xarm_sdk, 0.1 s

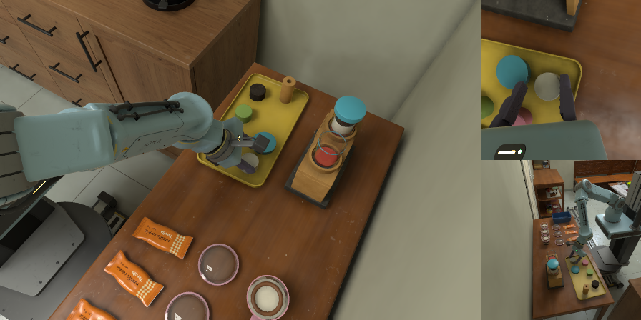R 565 403 38, 57 27 -77, 45 -89 2, 54. Camera 705 91 661, -23 44 -87, 86 51 3
arm.set_servo_cartesian([565.1, 403.2, 38.4, 178.3, -39.3, 27.8])
arm.set_gripper_position(640)

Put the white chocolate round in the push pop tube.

arm.set_servo_cartesian([564.5, 404.9, 32.1, 178.4, -39.4, 27.8])
arm.set_gripper_position(553)
